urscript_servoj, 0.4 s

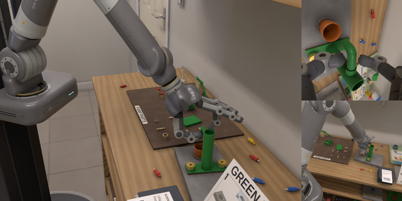R joints 1 24 5 119 14 1 -35, 688 42 134, 59 7 -80, 73 37 57, 23, tips 0 -25 158, 30 106 171, 0 22 160, -30 106 171. Torso joints 741. Camera 818 -793 675, -31 83 -46, 94 35 0
servoj([0.0260, 0.4195, 0.0880, 2.0685, 0.2384, 0.0188, -0.6057])
rq_move(216)
set_thumb([0.000, -0.025, 0.158])
set_index([0.030, 0.106, 0.171])
set_middle([0.000, 0.022, 0.160])
set_ring([-0.030, 0.106, 0.171])
set_torso([0.741])

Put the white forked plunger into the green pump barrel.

servoj([0.0244, 0.3859, 0.0850, 2.0894, 0.2350, 0.0323, -0.6067])
rq_move(213)
set_index([0.030, 0.123, 0.158])
set_middle([0.000, 0.023, 0.160])
set_ring([-0.030, 0.123, 0.158])
